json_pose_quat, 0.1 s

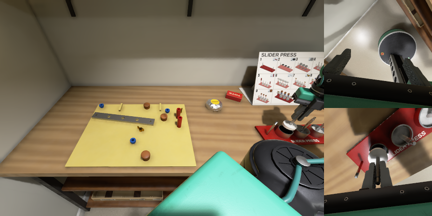R 90 -739 130, 0 -1 -100, -89 -46 0, 9. L 349 351 329, 0 0 -100, 0 -100 0, 110. Base. Head -37 42. Camera 117 -52 529, 60 -45 -66, -61 -80 0
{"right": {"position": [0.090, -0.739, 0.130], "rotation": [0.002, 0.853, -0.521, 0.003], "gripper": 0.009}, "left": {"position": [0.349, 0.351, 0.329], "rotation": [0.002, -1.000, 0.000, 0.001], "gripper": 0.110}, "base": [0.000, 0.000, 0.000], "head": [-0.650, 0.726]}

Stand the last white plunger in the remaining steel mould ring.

{"right": {"position": [0.088, -0.741, 0.121], "gripper": 0.000}, "head": [-0.647, 0.726]}
